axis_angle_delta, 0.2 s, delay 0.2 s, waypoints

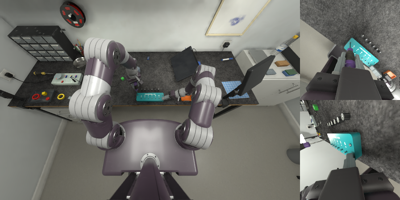R 409 -122 46, -1 81 -58, 1 -58 -81, 0. L 446 115 201, 1 1 -100, 49 -87 0, 29. Base. Head 0 64. Camera 1 0 855, 44 0 -90, 0 -100 0

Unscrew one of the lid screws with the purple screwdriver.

right position: -0.1 0.1 -0.8; rotation: -0.99 0.14 -0.04 1.3
left position: -0.1 0.0 -0.3; rotation: -0.01 -0.01 1.00 53.0; gripper: 0.0
base: 0.0 0.0 0.0
